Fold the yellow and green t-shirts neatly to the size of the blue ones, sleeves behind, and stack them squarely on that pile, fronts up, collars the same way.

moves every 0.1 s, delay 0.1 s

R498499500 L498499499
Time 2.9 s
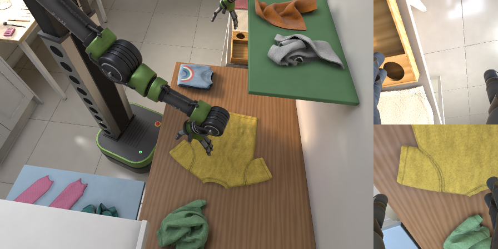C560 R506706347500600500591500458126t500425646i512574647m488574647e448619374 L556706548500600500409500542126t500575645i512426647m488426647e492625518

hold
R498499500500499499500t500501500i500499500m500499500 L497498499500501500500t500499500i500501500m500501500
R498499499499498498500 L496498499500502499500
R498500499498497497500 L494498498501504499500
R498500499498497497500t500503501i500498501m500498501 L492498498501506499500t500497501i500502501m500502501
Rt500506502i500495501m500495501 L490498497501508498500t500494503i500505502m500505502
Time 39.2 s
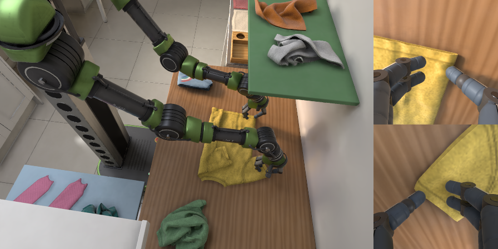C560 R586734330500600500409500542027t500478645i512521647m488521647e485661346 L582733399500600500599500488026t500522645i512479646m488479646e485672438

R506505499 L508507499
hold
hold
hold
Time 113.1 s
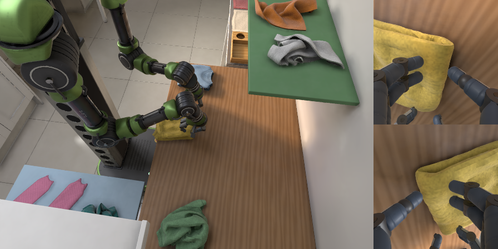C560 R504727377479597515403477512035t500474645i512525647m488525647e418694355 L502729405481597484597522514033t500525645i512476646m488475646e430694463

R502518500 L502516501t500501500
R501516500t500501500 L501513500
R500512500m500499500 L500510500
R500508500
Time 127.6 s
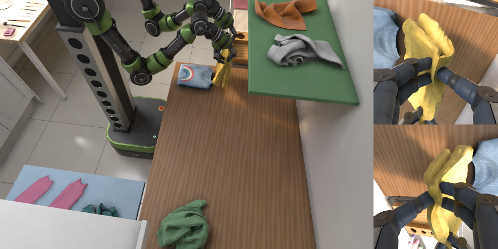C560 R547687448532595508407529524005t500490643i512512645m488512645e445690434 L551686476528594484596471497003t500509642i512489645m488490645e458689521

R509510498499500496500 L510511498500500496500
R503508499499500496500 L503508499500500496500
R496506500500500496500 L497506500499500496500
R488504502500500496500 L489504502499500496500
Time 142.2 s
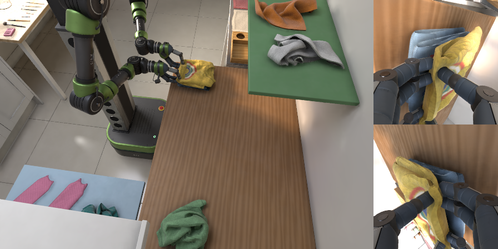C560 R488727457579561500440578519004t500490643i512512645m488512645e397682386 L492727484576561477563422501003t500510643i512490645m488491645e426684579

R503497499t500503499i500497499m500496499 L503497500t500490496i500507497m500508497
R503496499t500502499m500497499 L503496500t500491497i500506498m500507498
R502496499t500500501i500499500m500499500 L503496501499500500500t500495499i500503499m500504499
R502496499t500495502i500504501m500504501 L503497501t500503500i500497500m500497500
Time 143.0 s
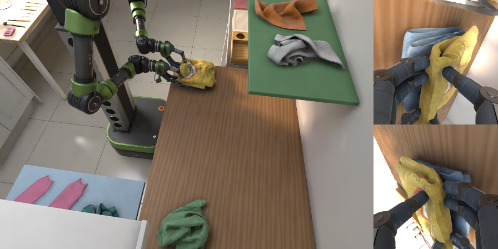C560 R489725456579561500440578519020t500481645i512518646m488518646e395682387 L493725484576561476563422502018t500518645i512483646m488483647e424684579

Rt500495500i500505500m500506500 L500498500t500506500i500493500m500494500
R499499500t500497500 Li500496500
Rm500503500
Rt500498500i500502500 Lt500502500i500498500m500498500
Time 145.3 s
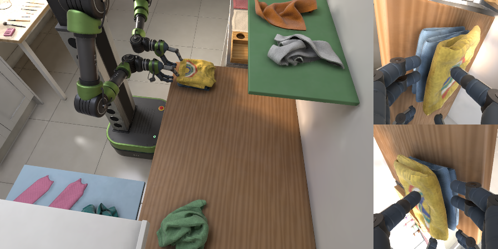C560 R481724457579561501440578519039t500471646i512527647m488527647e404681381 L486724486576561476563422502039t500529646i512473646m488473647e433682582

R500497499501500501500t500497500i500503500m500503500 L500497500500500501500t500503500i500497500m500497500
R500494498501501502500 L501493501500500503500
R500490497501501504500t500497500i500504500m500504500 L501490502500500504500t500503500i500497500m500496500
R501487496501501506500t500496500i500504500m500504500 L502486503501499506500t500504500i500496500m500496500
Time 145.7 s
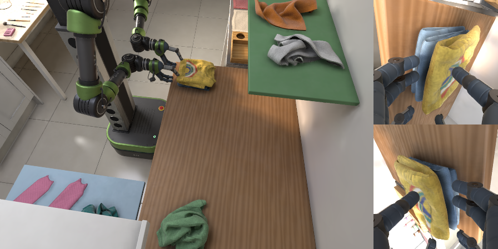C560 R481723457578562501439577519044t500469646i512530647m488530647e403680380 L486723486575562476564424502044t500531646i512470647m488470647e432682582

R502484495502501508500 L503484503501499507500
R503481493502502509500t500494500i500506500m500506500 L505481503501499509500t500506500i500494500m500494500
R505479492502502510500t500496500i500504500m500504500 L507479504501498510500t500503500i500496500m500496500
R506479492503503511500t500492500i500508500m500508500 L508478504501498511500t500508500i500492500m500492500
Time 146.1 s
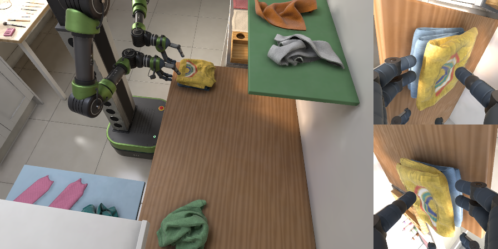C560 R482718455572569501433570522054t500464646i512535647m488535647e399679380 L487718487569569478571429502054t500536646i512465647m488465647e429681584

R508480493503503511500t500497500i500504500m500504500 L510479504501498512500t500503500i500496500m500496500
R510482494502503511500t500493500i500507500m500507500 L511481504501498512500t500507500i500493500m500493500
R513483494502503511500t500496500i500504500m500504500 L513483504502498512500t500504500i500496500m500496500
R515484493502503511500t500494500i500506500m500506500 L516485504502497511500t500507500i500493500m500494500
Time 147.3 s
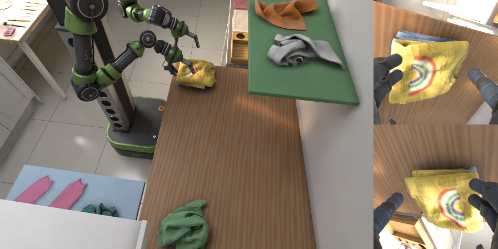C560 R496705447541591500414538533089t500447646i512552647m488552647e388688409 L503704490539591488592462506089t500554646i512448647m488448647e414689561

R519488491501502512500t500495500i500505500m500505500 L521488502503498512500t500505500i500495500m500495500
R518488492500502512500t500495500i500505500m500505500 L520488502503498512500t500504500i500495500m500495500
R518488492500502512500t500495500i500505500m500505500 L520488502503498511500t500505500i500495500m500495500
R518488493500502512500t500496500i500504500m500504500 L519488502503498511500i500496500
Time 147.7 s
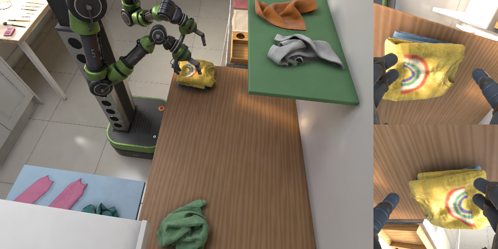C560 R502701445528596500410526535100t500441646i512558647m488558647e399692419 L509701491526596492596474507100t500559646i512442647m488442647e421693548

R518488493500502512500t500495500i500505500m500505500 L519488502503498511500t500505500i500495500m500495500
R518489493500502512500 L519488502503498512500m500496499
R517489493500502512500t500496499i500505499m500505499 L518488502503498512500t500504499i500495499m500495499
R516490494500502511500 L517489502503498511500i500497500
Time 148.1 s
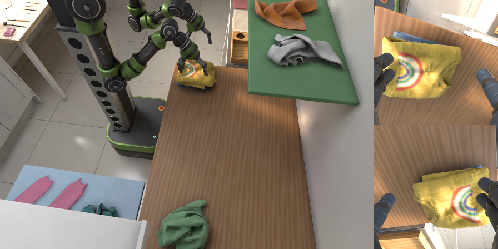C560 R508698442515599500408514537111t500435646i512563647m488563647e414694427 L516698491514599495599486509111t500565646i512437647m488437647e432694537

R514490495500502510500t500497500i500503500m500503500 L515491501503498509500t500503500i500497500m500497500
R511492496500502508500i500502500m500502500 L512492501503498508500
R509493497500501507500t500498500 L509493501502499506500t500502500i500499500m500498500
R506495498500501505500t500499500 L506495501502499505500m500499500
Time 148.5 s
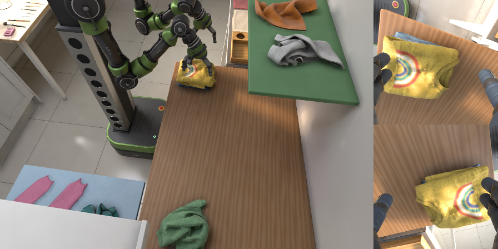C560 R513695441504600500408504539118t500432645i512567647m488567647e428693430 L520695492504600499599497511118t500568646i512433647m488433647e443693529

R504496498 L504497500
L502498500
hold
hold
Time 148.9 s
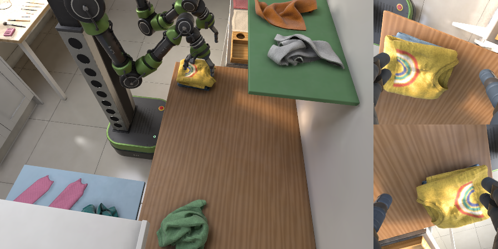C560 R514694440500600500408500540119t500431645i512567647m488567647e433693431 L522694492500600500599500511119t500569645i512433647m488432646e448692527

hold
hold
B501494500
B501484500
B502472500
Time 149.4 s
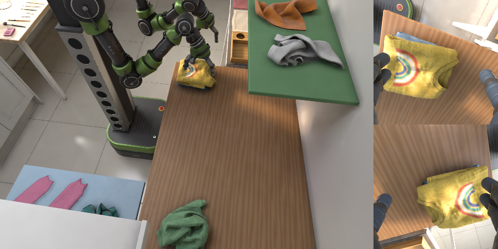C560 R514694439500600500408500540119t500431645i512567647m488567647e433693430 L522694491500600500599500511119t500569645i512433647m488432646e448692526

B503462500
L498499495 B505453499
B505446499
R499500500 B505441499
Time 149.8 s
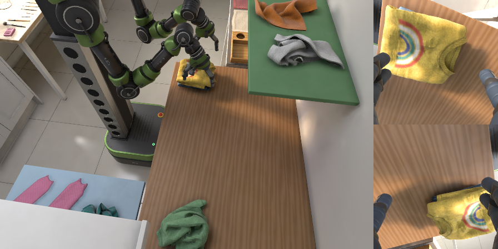C560 R513694420501600500408500540119t500431645i512567647m488567647e432693415 L521694472500600500599500511119t500569645i512433647m488432646e447692510

B505438499
B506436499
B506437500
B506440500
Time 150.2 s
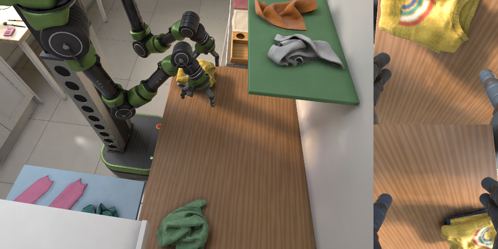C560 R511694392501600500409500540119t500431645i512567647m488567647e430693387 L519694444500600500599500511119t500569645i512433647m488432646e446692483

B505444499
B504451499
B503459499
B503469500
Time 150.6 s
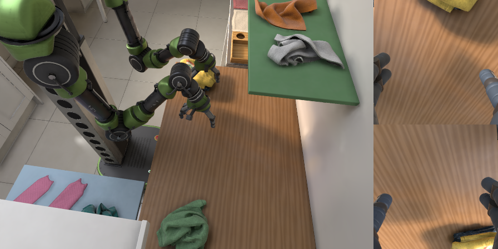C560 R510694368500600501409500541119t500431645i512567647m488567647e429693362 L518694419500600500599500511119t500569645i512433647m488432646e444692458

B502480500
B501491500
hold
hold
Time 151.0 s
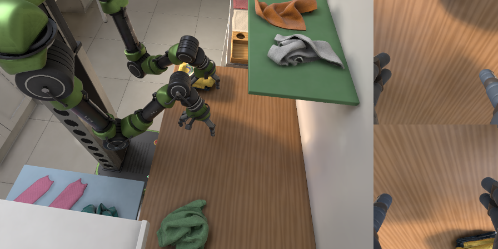C560 R510694360500600501409500541119t500431645i512567647m488567647e428693353 L518694412500600500599500511119t500569645i512433647m488432646e444692448

hold
hold
hold
R499500497500501500500
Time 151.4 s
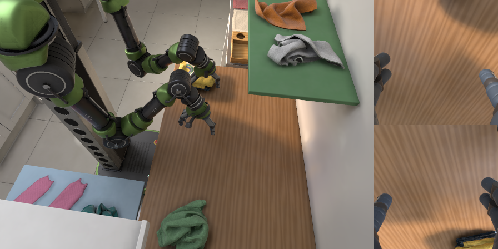C560 R510694361501600500409500541119t500431645i512567647m488567647e428693353 L518694413500600500599500511119t500569645i512433647m488432646e444692448

R499499497t500501500
R499499494499503499500
R498499490499505499500i500499500
R498500484499508499500t500504501i500496501m500496501
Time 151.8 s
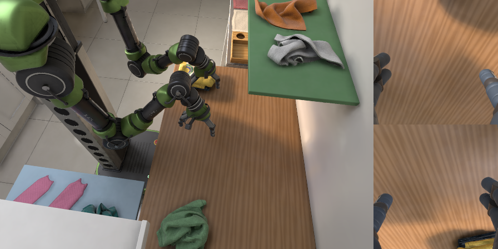C560 R510694360501600500409501542118t500432645i512567647m488567647e428693352 L518694413500600500599500511119t500569645i512433647m488432646e444692448

R497500478499510499500t500502500i500498500m500498500
R497500473498512499500t500505501i500497501m500497501
R496501469498514498500t500501500i500499500m500498500
R496501465498515498500t500504501i500497501m500497501
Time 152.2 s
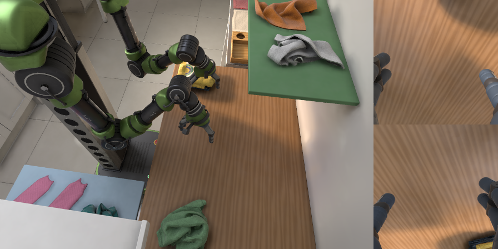C560 R509694353502600498415502552111t500436646i512564647m488564647e427693352 L518694413500600500599500511119t500569645i512433647m488432646e444692448

R496502462498517498500t500501499i500499499m500499499
R496502460497517498500t500503500i500499500m500499500
R496502460497518498500t500510501i500493501m500493501
R495502460497517498500t500501500i500499500m500499500
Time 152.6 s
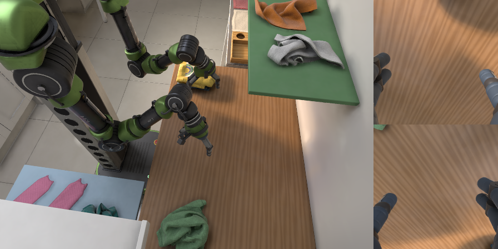C560 R508695340504600496426505567106t500439646i512562647m488562647e426693350 L518694413500600500599500511119t500569645i512433647m488432646e444692448

R495503460497517498500t500507501i500494501m500495501
R494503460498517498500t500497499i500500499m500500499
R494504460498517498500t500502500i500499500m500499500
R494504460498517498500t500510500i500494500m500493500
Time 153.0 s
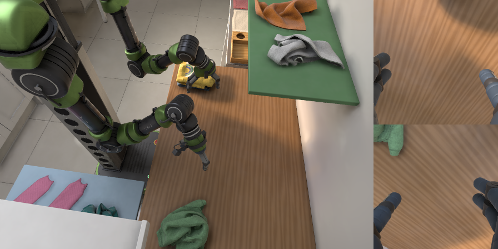C560 R507696327505600493440508579098t500443646i512558648m488558648e425693349 L518694413500600500599500511119t500569645i512433647m488432646e444692448

R494504460497517498500t500499499i500502499m500501499
R494504460497516498500t500504500i500496500m500496500
R494504460498516498500t500496499i500499499m500500499
R494504460498516498500t500502500i500499500
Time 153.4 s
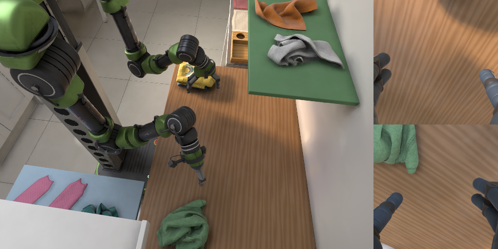C560 R505698314505599490456511589092t500447646i512555647m488555647e425693347 L518694413500600500599500511119t500569645i512433647m488432646e444692448

R494504460498516498500t500506500i500497500m500496500
R494505460498516498500t500501500i500499500m500499500
R493505460498516497500t500504500i500495500m500495500
R493506460498516497500t500499500i500501500m500499500
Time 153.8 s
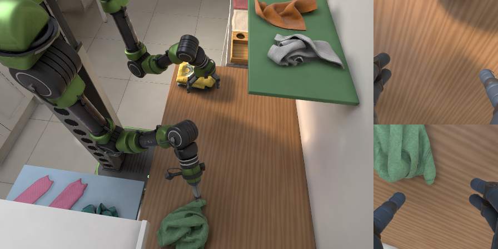C560 R504699301505599488472513595086t500449646i512553647m488553647e426693345 L518694413500600500599500511119t500569645i512433647m488432646e444692448

R492507460498516497500t500505500i500498500m500497500
R492508460498516498500t500499500m500499500
R492509460498517498500t500502500i500497500m500497500
R492510460498517498500t500499500m500498500
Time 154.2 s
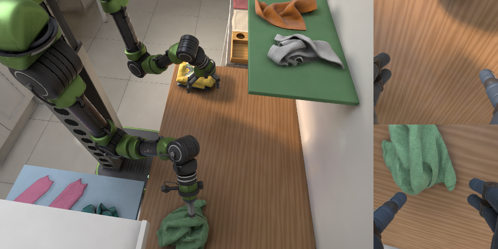C560 R502702288506599485490515598082t500451646i512551647m488550647e428693343 L518694413500600500599500511119t500569645i512433647m488432646e444692448

R492510460498517498500t500503500m500498500
R492511460498516497500t500510499i500494500m500493500
R492511460498516497500t500500499i500500499m500499500
R492511462499516497500t500505500i500494500m500494500
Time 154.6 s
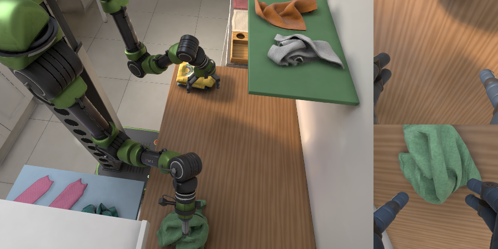C560 R499705275505598483509517598073t500457646i512547647m488546647e430692340 L518694413500600500599500511119t500569645i512433647m488432646e444692448

R492511464499515498500t500497500i500498500m500499500
R493510468499514498500
R494509471499512498500
R494508477499510498500t500499500
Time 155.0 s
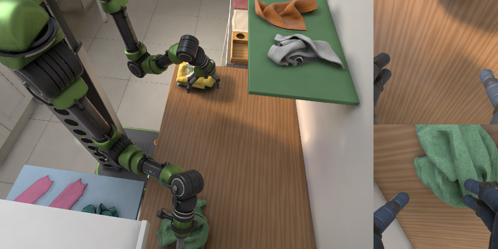C560 R497709263505598481526517595073t500455646i512545647m488544647e433691336 L518694413500600500599500511119t500569645i512433647m488432646e444692448

R495506482499508498500
R496503487499506499500
R497502492
hold
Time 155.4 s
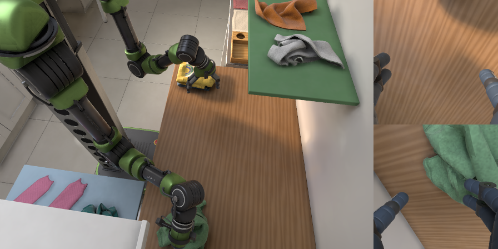C560 R496711257504598480534517592073t500454646i512545647m488544647e434690333 L518694413500600500599500511119t500569645i512433647m488432646e444692448

hold
R499499500
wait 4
R499499502
hold
hold
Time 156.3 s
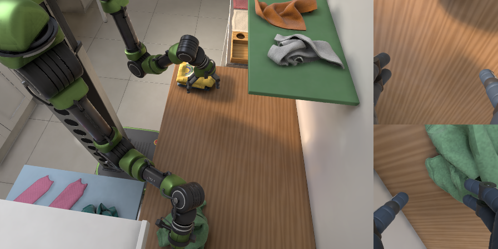C560 R496712256504598480535518592073t500454646i512545647m488544647e435690332 L518694413500600500599500511119t500569645i512433647m488432646e444692448

hold
Rt500501500
R499501499501500500500t500505500i500497500m500497500
R498503497503500500500t500503500m500498500
R498506495505499501500t500505500i500495500m500495500
R497509494507498501500t500502500i500497500m500497500
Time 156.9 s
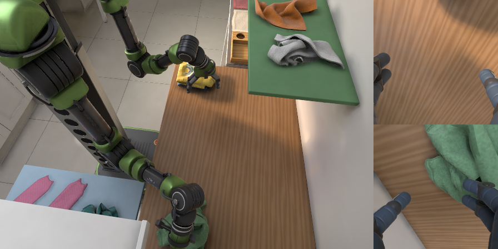C560 R496712256504598482535516592068t500458646i512543647m488542647e435690332 L518694413500600500599500511119t500569645i512433647m488432646e444692448

R497511492508497501500t500505500i500497500m500496500
R496512491509497501500t500513498i500490499m500490499
R496513491509498501500t500505500i500495500m500495500
R497514492508498501500t500502500i500495500m500496500
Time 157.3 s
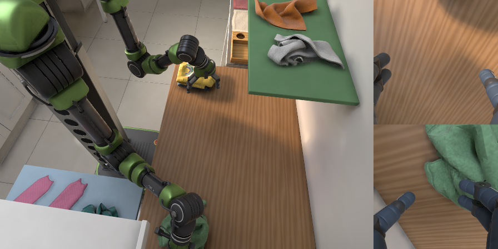C560 R495716253503600491532508594052t500466645i512536646m488535646e436689329 L518694413500600500599500511119t500569645i512433647m488432646e444692448

R497514493507498501500t500503500i500497500m500497500
R498514494507498501500t500502500i500497500
R498514495506498501500t500505499i500496499m500496499
R498514496t500512497i500490498m500490498
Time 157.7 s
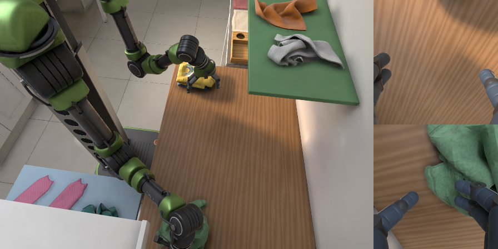C560 R494721251502600499530500595047t500469645i512533647m488532646e437688326 L518694413500600500599500511119t500569645i512433647m488432646e444692448

R498515497503499500500t500503500i500495500m500496500
R498515499t500498501i500500501m500501501
R499514500501500500500t500502501i500498501m500498501
R499515501t500498501i500501501m500501501
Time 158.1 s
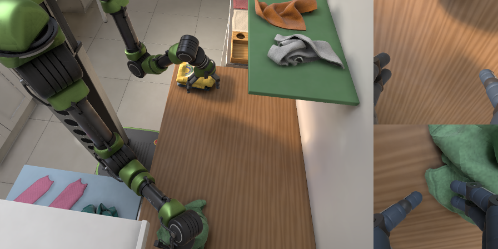C560 R494726250501600503529497596038t500473645i512528646m488528646e438687324 L518694413500600500599500511119t500569645i512433647m488432646e444692448

R499515501t500503500i500497500m500497500
R499515501t500498501i500499500m500500501
R499514501i500499500m500499500
R499513501m500501500
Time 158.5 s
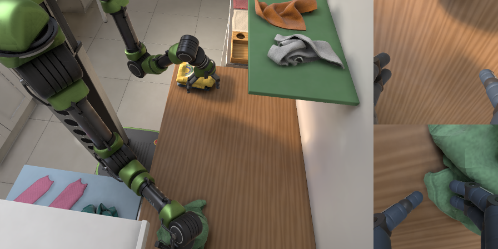C560 R494731250501600503529497596035t500474645i512526647m488526647e437688325 L518694413500600500599500511119t500569645i512433647m488432646e444692448

R499511501t500499500
R500508501
hold
R499502501
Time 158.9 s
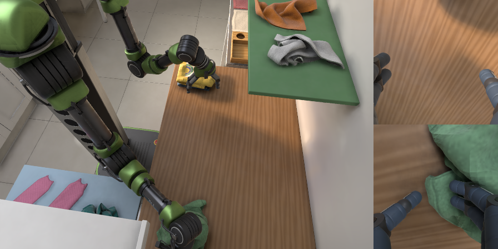C560 R494735250501600503529497596037t500472646i512526647m488527647e437688325 L518694413500600500599500511119t500569645i512433647m488432646e444692448

hold
hold
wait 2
R500501501
R500503501
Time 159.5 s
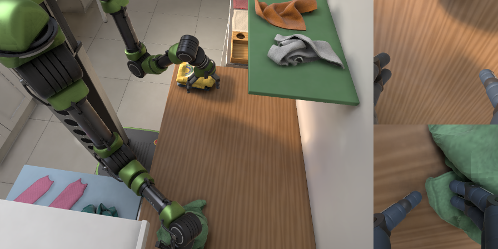C560 R494736250501600503529497596037t500472646i512526647m488527647e437688325 L518694413500600500599500511119t500569645i512433647m488432646e444692448

R500504501
R499504501
hold
R499501501
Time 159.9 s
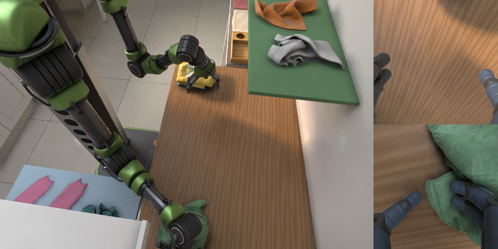C560 R494737250501600503529497596037t500472646i512526647m488527647e437688325 L518694413500600500599500511119t500569645i512433647m488432646e444692448

hold
R499500501i500501500m500499500
R499501501
hold
R499502501
Rt500501500
R500501502t500505499i500497499m500496499
R500501503t500510497i500492498m500492498
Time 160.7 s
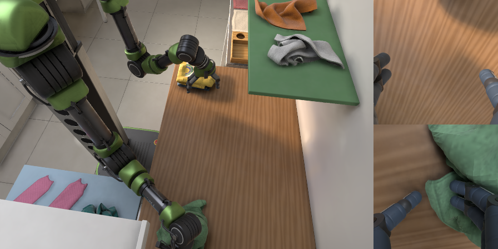C560 R494737250501600503529497596037t500473646i512526647m488526647e436688325 L518694413500600500599500511119t500569645i512433647m488432646e444692448

Rt500517494i500487496m500487496
R500501503t500517494i500486496m500486496
R500500503t500518492i500484495m500484495
R500500504t500513495i500488497m500488497
